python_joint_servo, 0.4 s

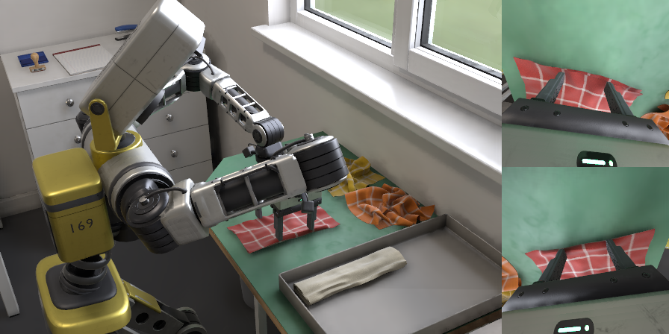R joints 112 25 -124 107 -74 57 162, 406 -74 30, 0 9 -100, -100 1 0, 75. L joints 101 22 -110 103 98 -68 -12, 405 30 29, 0 -9 -100, 100 0 0, 75. Torso joints 299. Base. Camera -151 -1078 875, 35 79 -50, 90 -44 -5
right.servo_j([1.957, 0.435, -2.159, 1.869, -1.298, 1.003, 2.831])
right.gripper.move(0.075)
left.servo_j([1.758, 0.378, -1.912, 1.791, 1.710, -1.186, -0.216])
left.gripper.move(0.075)
torso.move(0.299)
base.move(0.000, 0.000, 0.000)

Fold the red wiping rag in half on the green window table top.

right.servo_j([1.954, 0.432, -2.161, 1.872, -1.303, 0.999, 2.836])
left.servo_j([1.752, 0.375, -1.913, 1.784, 1.705, -1.182, -0.219])
